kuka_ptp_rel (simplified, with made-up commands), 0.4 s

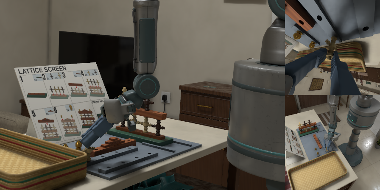R joints -3 70 113 -35 -47 -2, 580 135 945, 54 45 -71, -63 77 1, 17. Torso joints 471. Base. Camera -258 1245 1329, 50 -85 -17, -86 -51 5

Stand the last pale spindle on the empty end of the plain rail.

PTP_REL {A1 -2.45, A2 -9.67, A3 8.46, A4 10.71, A5 0.80, A6 1.52}
GRIP(0.0)
